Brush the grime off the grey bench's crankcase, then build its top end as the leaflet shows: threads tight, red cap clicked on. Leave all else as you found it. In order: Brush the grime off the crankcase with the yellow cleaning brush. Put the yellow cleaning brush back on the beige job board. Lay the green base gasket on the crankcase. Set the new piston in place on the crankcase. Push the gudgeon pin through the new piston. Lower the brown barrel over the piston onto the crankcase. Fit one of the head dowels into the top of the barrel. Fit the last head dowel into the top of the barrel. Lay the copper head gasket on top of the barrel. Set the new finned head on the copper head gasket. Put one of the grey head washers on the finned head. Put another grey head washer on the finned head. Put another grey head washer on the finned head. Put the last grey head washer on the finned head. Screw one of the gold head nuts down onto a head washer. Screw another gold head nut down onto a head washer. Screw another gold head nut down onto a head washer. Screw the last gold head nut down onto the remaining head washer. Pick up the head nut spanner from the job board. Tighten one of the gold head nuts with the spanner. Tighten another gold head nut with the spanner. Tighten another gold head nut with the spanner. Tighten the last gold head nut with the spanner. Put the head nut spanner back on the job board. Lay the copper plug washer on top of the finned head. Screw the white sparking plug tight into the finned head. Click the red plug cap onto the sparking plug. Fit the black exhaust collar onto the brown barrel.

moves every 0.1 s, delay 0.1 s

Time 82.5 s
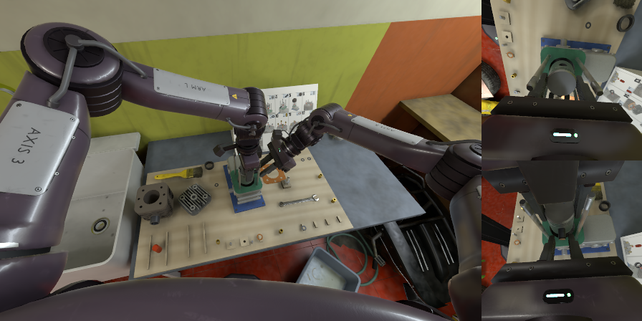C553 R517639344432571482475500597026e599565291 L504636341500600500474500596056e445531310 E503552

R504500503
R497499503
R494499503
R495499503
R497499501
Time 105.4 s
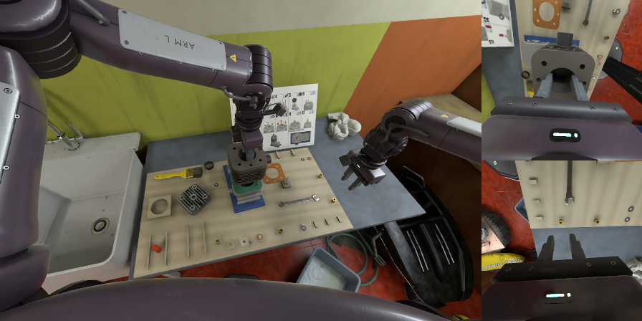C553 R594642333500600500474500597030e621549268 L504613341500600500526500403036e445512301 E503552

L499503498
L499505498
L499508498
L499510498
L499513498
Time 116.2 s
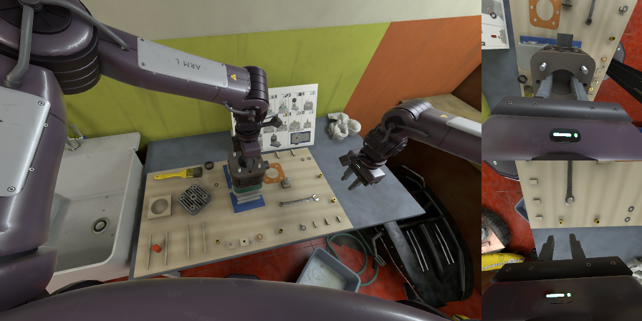C553 R594642333500600500474500597030e621549268 L504624341501600499525499403036e445519305 E503552

L498508499
L498506499
L499505499
hold
L499498499
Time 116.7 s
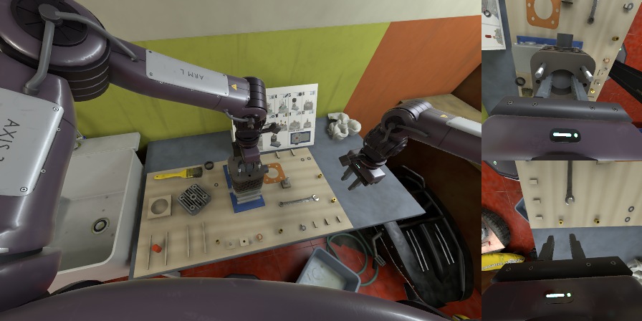C553 R594642333500600500474500597030e621549268 L504629341501600499525499403036e446523307 E503552

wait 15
L498496499501499500484
hold
L498496499500500500500
hold
hold
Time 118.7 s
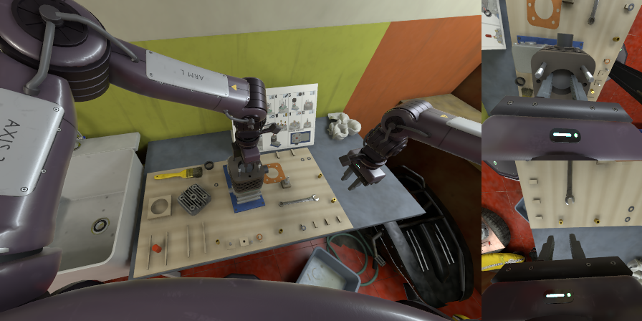C553 R594642333500600500474500597030e621549268 L504628342501600500526500403021e445522307 E503552

L499501498
hold
L499497499
L499491499
L499483498
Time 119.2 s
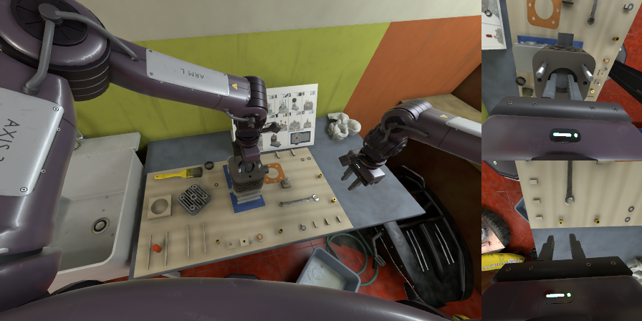C553 R594642333500600500474500597030e621549268 L504628342501600500526499403020e446522307 E503552

L498475498
L498471498
L499470498
L499475499
L499482499500500500540
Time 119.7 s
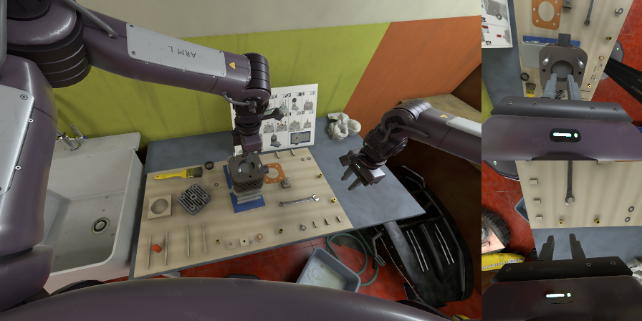C553 R594642333500600500474500597030e621549268 L504613342501600500526500403020e444514303 E503552

L499490499500501500540
L499496499500504500540
L498499499500508500540e505497498
L498500499500512500536
L499499498500515500500
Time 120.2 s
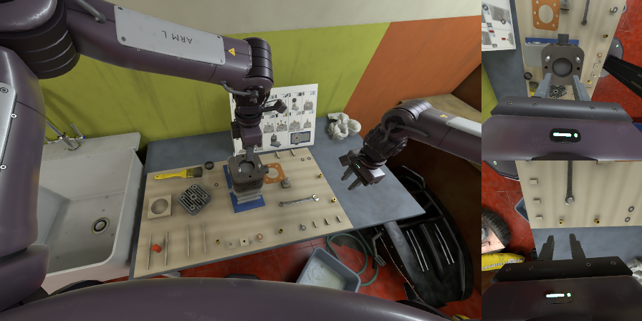C553 R594642333500600500474500597030e621549268 L504610342501600500517500401056e444512301 E503552

L499499498500517500500
L499499499500518499500
L498500499500518499500
L498499499501517500500
L499499498501517500500
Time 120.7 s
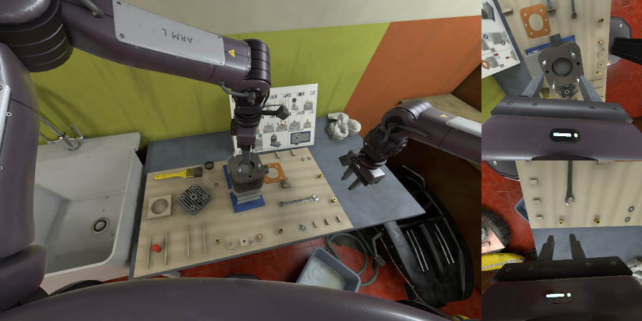C553 R594642333500600500474500597030e621549268 L504610342501600499484500401070e445509300 E503552

L499499498500518500500
L499500498500518500500
L499499499500517500500
L498499499500517500500
L498499499500518500500
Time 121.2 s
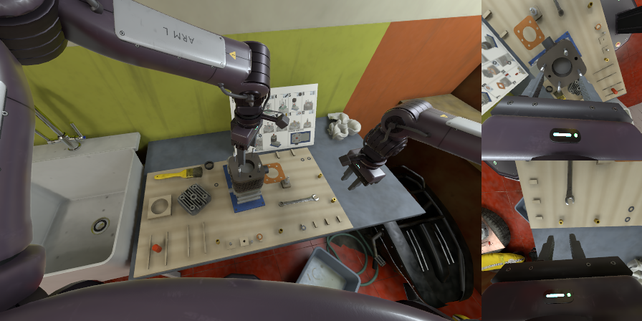C553 R594642333500600500474500597030e621549268 L504610341501600500454500411070e447507298 E503552

L499500498500518500500
L499499498500518500500e502502501
L499499499500518499500
L498499499500517499500
L498499499501517500500
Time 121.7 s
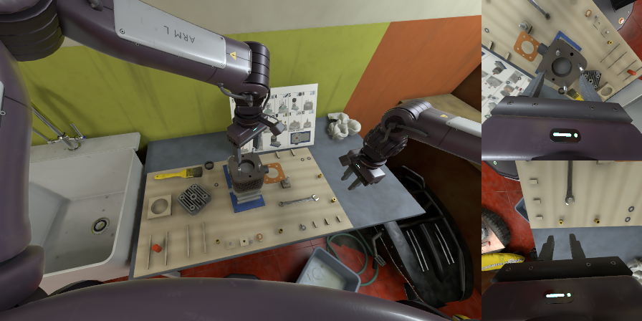C553 R594642333500600500474500597030e621549268 L504610341501600499424500435070e448506297 E503552

L499500498501518500500
L499500498500518500500
L498499499500517500500
L499499499500515500500
L499500498500512500500
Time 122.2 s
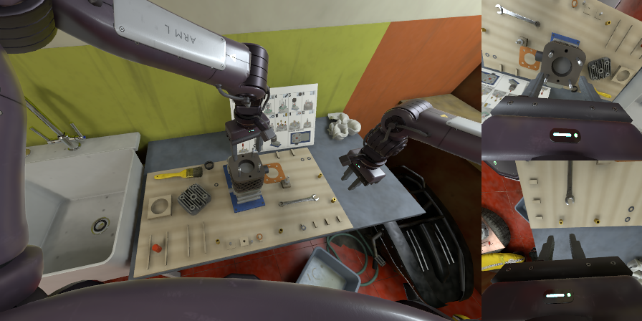C553 R594642333500600500474500597030e621549268 L504610341501600500407501463070e450504295 E503552

L498499499500508500500
L498501499500504500500
L499506499
L499513499
L499519499
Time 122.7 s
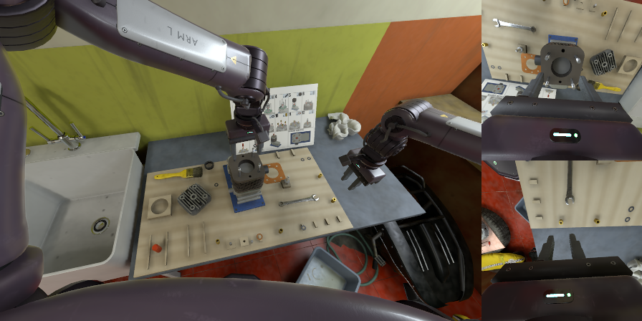C553 R594642333500600500474500597030e621549268 L504612341500600499404500474070e451505296 E503552

L499523498
L499524499
L499520499
L499513498
L498506499
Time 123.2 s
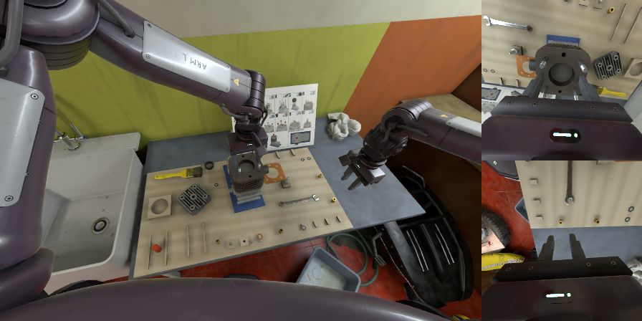C553 R594642333500600500474500597030e621549268 L504623341500600499404500473070e453510300 E503552

L498502499
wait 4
L498499499
hold
L498499499
hold
hold
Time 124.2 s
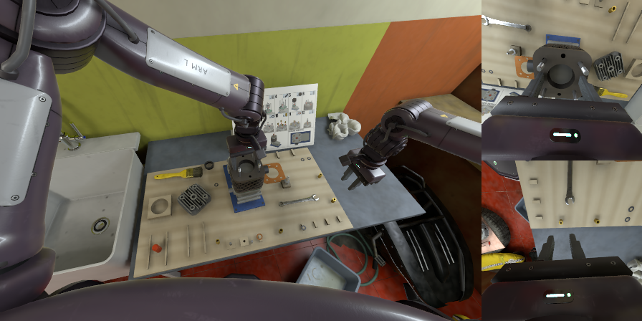C553 R594642333500600500474500597030e621549268 L504625341500600499404500473070e453511300 E503552

L500500498
L500502498
L500504498
L499505499
L499508499
L499511499
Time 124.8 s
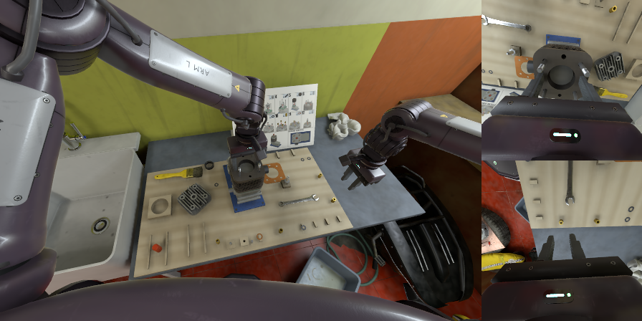C552 R594642333500600500474500597030e621549269 L504626342500600500404500473070e454512301 E503552

L499514499
L499517499
L499519499
L499521499
L499522499
